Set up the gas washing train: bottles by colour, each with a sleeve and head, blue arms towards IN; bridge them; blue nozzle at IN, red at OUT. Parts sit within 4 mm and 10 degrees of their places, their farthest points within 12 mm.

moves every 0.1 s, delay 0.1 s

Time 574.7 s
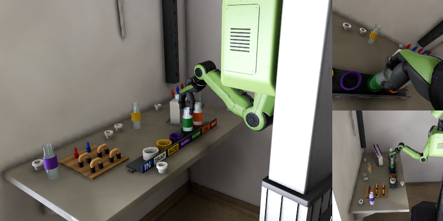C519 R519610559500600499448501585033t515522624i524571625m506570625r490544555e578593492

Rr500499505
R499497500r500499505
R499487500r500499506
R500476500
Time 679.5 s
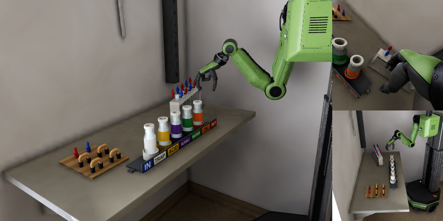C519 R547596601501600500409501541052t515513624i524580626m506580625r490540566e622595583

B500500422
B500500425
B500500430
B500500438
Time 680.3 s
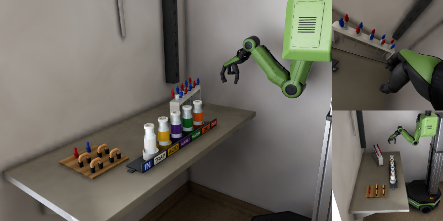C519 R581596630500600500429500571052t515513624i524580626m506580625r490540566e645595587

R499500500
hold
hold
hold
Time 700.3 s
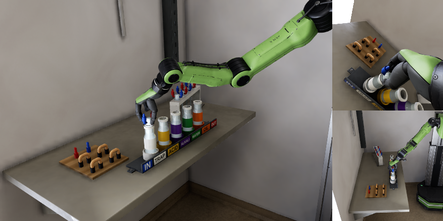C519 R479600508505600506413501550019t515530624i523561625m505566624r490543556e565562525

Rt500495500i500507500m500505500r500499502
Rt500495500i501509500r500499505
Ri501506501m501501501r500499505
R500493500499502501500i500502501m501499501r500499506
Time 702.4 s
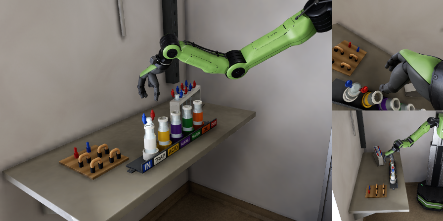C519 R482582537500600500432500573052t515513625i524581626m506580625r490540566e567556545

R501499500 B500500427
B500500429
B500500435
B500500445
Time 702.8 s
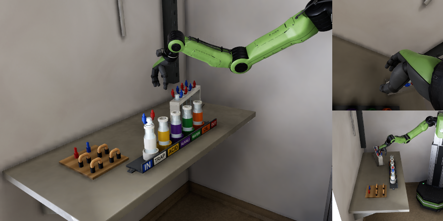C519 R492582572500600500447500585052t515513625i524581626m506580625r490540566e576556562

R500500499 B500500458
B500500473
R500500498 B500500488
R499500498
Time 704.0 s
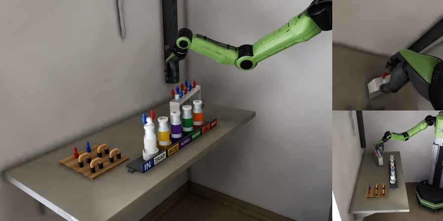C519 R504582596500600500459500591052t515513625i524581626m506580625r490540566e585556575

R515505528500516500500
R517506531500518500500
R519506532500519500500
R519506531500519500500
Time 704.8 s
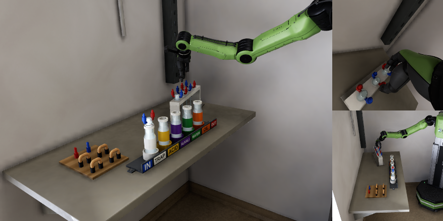C519 R517587622500600500510500599052t515513625i524581626m506580625r490540566e587551583

R524508542500518500500
R526509545500516500500
R526508545501511500500
R524507541501507500500
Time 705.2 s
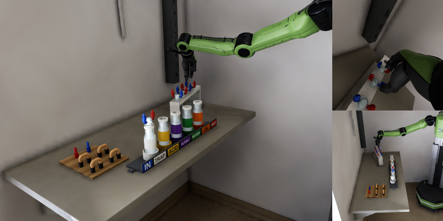C519 R527590640500600499534501594052t515513625i524581626m506580625r490540566e587545587

R519506532
R514504522
R507502511
hold
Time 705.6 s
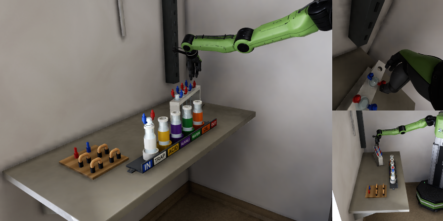C519 R534593653500600500538500592052t515513625i524581626m506580625r490540566e588539590

hold
hold
R499510500500497500500
R498519501500495500500
R498523501500494500500
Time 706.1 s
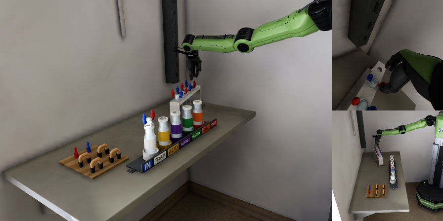C519 R534594653500600500537500593052t515513625i524581626m506580625r490540566e588540590

R499519501500496500500
R501515500
R503511500
R506506502501503500500
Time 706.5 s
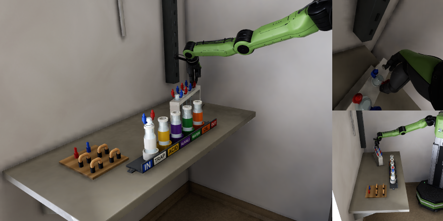C519 R533602654500600500531500595052t515513625i524581626m506580625r490540566e587542589

R509502503500506500500
R507500503500505500500
R504499501500503500500
hold
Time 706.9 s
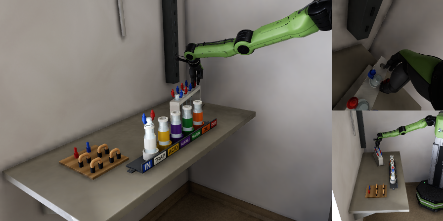C519 R536604655500600500537500593052t515513625i524581626m506580625r490540566e587542589

hold
R500500500
hold
R499500499
R496501496500498500500
R492502494500495500500
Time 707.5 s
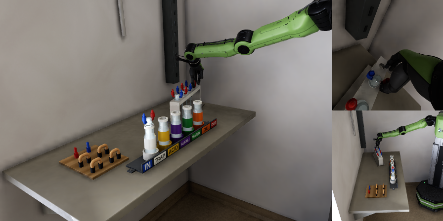C519 R536604655500600500537500593052t515513625i524581626m506580625r490540566e587542589

R489504493500492500500
R488504494500491500500t500505500i500496500m500496500
R488504496500490500500i500495500m500495500
R489502498500490500500i499499500m500499500
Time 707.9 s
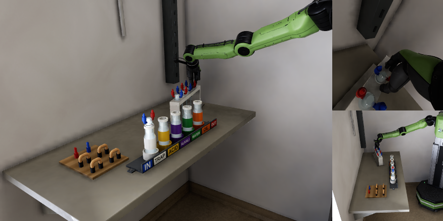C519 R531606652500600500525500597046t515517625i524578626m506577625r490540566e587544588

R493501499500493500500t500511498i499496499m500496499r500500498
Rt501516497i499492499m500493498r500500497
Rt501513497i500493499r500500497
Rt500498501i501498500m500498501r500500502
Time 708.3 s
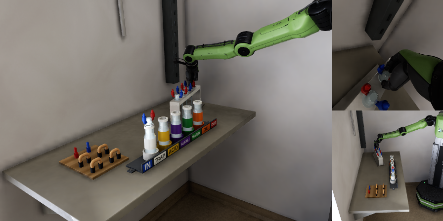C519 R530606652500600500518500598028t516528623i523572625m506572624r490540564e587543587

Rt499493502i501493501m500493502
Ri500490501m500490502
Rt500498500i500492500m500493500
Rt501509499i499499499m500499499r500500501
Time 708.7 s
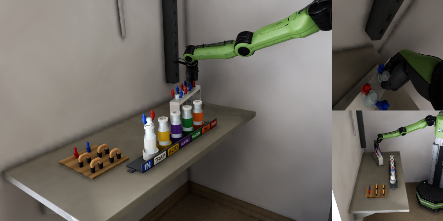C519 R530606652500600500519500598026t515523624i524565626m506563626r490540565e587543587

Rt501518496i499496497m500498497r500500498
R499501499t502525493i498492497m500494496r500500497
Rt502522492i498490496m500493496
Rt502522493i498488497m500492497r500500497
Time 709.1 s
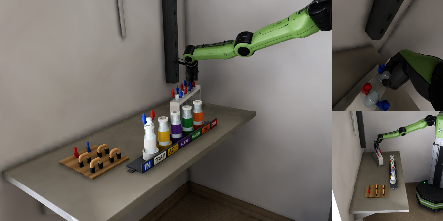C519 R529606652500600500518500598018t515531623i523566625m506562624r490540562e587543587

Rr500500497
Rt503521493m499491497
Ri498487496m499490496r500501497
hold
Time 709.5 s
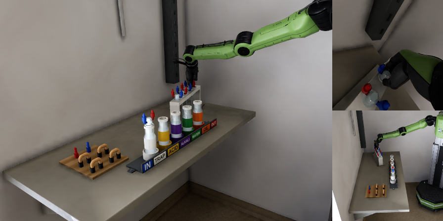C519 R529606652500600500518500598017t514532623i523566625m506562624r490541559e587543587

R500499500500501500500
R500489500500503500500r500501498
R500475501500505500500t503514496i499490497m500494498
R500460500500507500500t503513496m500495498
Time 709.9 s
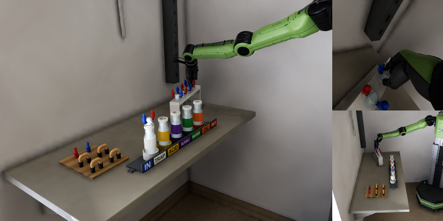C519 R529602652500600500522500597017t515531623i523566625m506562624r490542556e587542588

R501450499500507500500r500501499
R501446500t502517495i499489497m500494498
R500447499t502519493i499488496m500493497
R497451492500499500500t503522492i498487495m500492496
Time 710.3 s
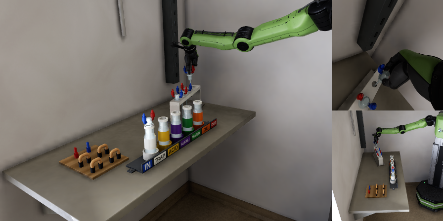C519 R529580652500600500528500596017t515531624i524566625m506562624r490543556e588537592

R494456483500497500500t503521492i498487496
R489464472500494500500t503522492i498485496m500490496
R485471463500491500500i498485496
R481481456500489500500
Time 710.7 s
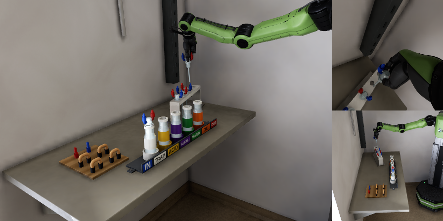C519 R525564641500600501521499598017t515532623i525565626m506561624r490543556e587536592

R480488453499487500500
R479494450499484500500
R479497450500483500500
R480500449500482500500
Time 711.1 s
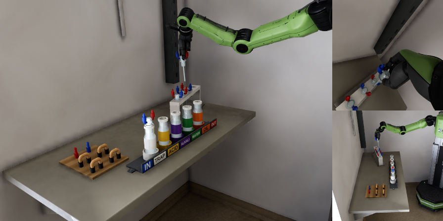C519 R518561623500600500502500600017t515532624i525565626m506561624r490543556e586540588

R482502449499481500500
R484503449499481500500
R487504449500481500500
R490506449500481500500
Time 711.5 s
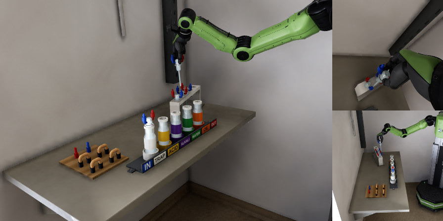C519 R511562599500600501472499596017t515532624i525565626m506561624r490543556e584550579

R492506449499482500500
R494507450499482500500
R496507452500481500500
R496507454500481500500
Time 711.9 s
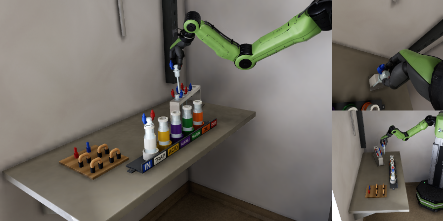C519 R510565581500600500450500587017t515532624i525565626m506561624r490543556e584555573

R497507455499482500500
R497507456499482500500
R497507459500482500500
R497506466500485500500
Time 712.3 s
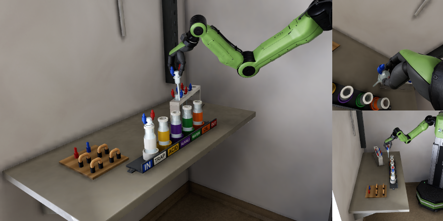C519 R509568563500600500429500570017t515532624i525565626m506561624r490543556e584562565

R498504475500489500500
R498502486t504523492i497485495m500491496
R499500495499498500500
hold
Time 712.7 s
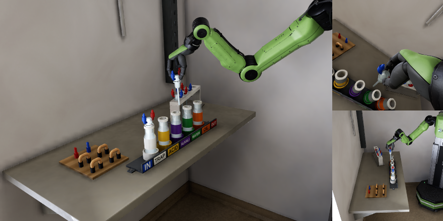C519 R509570554500600500420500560017t515532624i524565626m506561624r490543556e585566560

hold
R502501505500503500500
R504501509500505500500
R504501508500504500500
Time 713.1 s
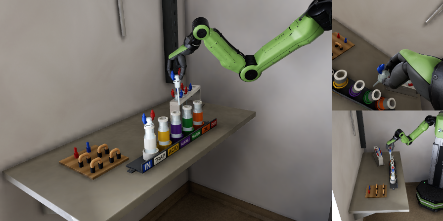C519 R509570556500600500422500563017t516532624i524565626m506561624r490543556e585565561

hold
hold
Rt503522492
B500500501
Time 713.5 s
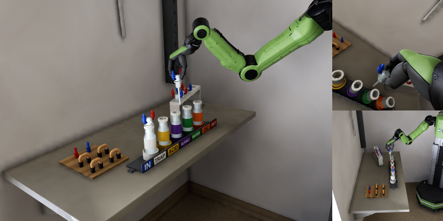C519 R510570556500600500423500564017t516532624i524565626m506561624r490543556e585565561

B500500510
B500500525
B500500536
B500500532
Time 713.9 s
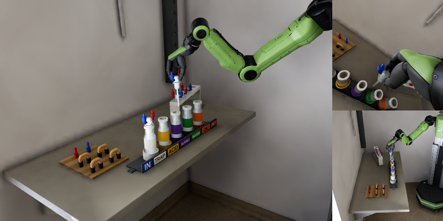C519 R508570549500600500420500560017t516532624i524565626m506561624r490543556e583565559

B500500517
Rt503519494i497486496m500493497
Rt503515495i498488496m500495498
hold
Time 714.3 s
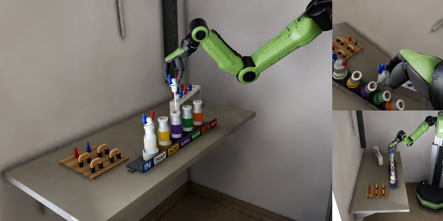C519 R505570541500600500417500556017t516531624i524565626m506561624r490543556e580565553

hold
Rt502516495
hold
hold
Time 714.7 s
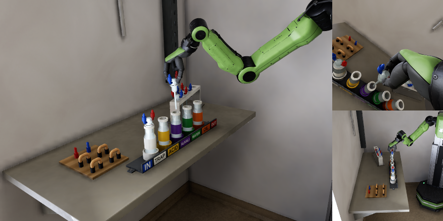C519 R505570542500600500418500557017t516531624i524565625m506561624r490543556e580565553

R502509503499503502500t502517495m500494498
R503519504498506503500
R504527504498506503500t502518494
R502530502498503502500
